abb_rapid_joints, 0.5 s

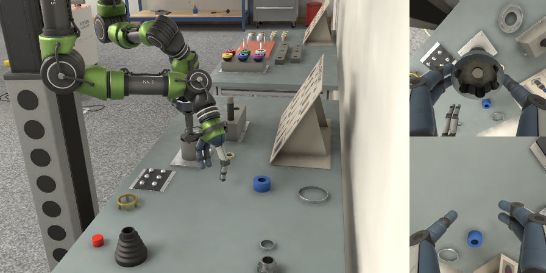R joints -16 -11 94 -39 -72 -101, 414 -192 101, 0 0 -100, -60 80 0, 69, tips 0 -44 145, 12 42 146, -12 42 146. L joints -48 -18 119 -40 -95 -101, 315 64 216, 0 0 -100, 81 59 0, 76, tips 0 47 145, 12 -45 146, -12 -46 146. Torso joints 837. Base. Camera 523 -1303 706, -11 91 -41, 99 9 -5
T_ROB_R: MoveAbsJ [-16.2,-10.8,94.0,-39.2,-71.5,-101.5], vmax, fine, tool0;
T_ROB_R: g_MoveTo 68.6;
T_ROB_R: Set_thumb [0.0,-43.6,145.3];
T_ROB_R: Set_index [11.5,42.2,146.2];
T_ROB_R: Set_middle [-11.5,42.1,146.3];
T_ROB_L: MoveAbsJ [-48.4,-17.7,119.0,-40.1,-95.3,-101.2], vmax, fine, tool0;
T_ROB_L: g_MoveTo 75.6;
T_ROB_L: Set_thumb [0.0,47.1,145.1];
T_ROB_L: Set_index [11.5,-45.5,146.4];
T_ROB_L: Set_middle [-11.5,-45.7,146.5];
Set_torso [836.6];
Set_base [0.0,0.0,0.0];

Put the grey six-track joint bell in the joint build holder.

T_ROB_R: MoveAbsJ [-16.2,-10.8,94.0,-39.2,-71.5,-101.4], vmax, fine, tool0;
T_ROB_R: g_MoveTo 69.1;
T_ROB_R: Set_thumb [0.0,-43.8,145.3];
T_ROB_R: Set_index [11.5,41.9,146.2];
T_ROB_R: Set_middle [-11.5,42.4,146.3];
T_ROB_L: MoveAbsJ [-48.5,-17.7,115.4,-40.0,-92.7,-98.6], vmax, fine, tool0;
T_ROB_L: g_MoveTo 60.9;
T_ROB_L: Set_thumb [0.0,7.7,136.3];
T_ROB_L: Set_index [11.5,-12.6,140.4];
T_ROB_L: Set_middle [-11.5,-11.9,140.4];
Set_base [0.2,0.0,0.0];
